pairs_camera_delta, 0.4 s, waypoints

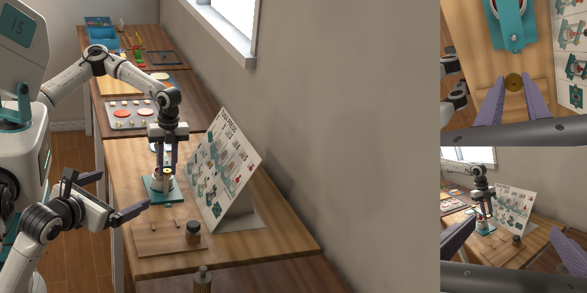R -226 99 1242, 42 -17 89, 84 45 -30, 128. L -175 80 1795, -7 89 45, 97 -5 25, 29. Base. Camera 1926, 6 -89 -46

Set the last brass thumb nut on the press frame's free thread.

R: position x=+0 y=+0 z=+0 | L: position x=+9 y=-48 z=+34 rotation rx=+2.0 ry=-23.1 rz=-12.0 grip=-29 | base forward=+0 left=+0 turn_left=+0.0
